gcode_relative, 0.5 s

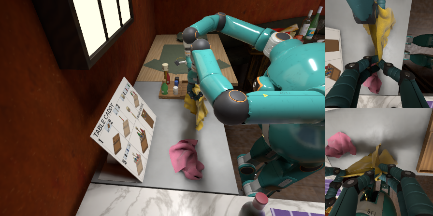R 443 -113 224, -11 18 -98, -2 -98 -18, 0, tips 0 -6 145, 12 7 145, -12 4 146. L 429 -5 226, -2 -14 -99, -100 -1 2, 0, tips 0 6 144, 12 -6 147, -12 -4 146. Base. Camera 484 719 711, 11 -78 -61, -99 -11 -4

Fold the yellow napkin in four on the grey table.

T1 G91 G1 X64.0 Y26.3 Z-70.5 A0.1 B0.2 C0.0 S0.0
T2 G91 G1 X64.8 Y25.9 Z-69.8
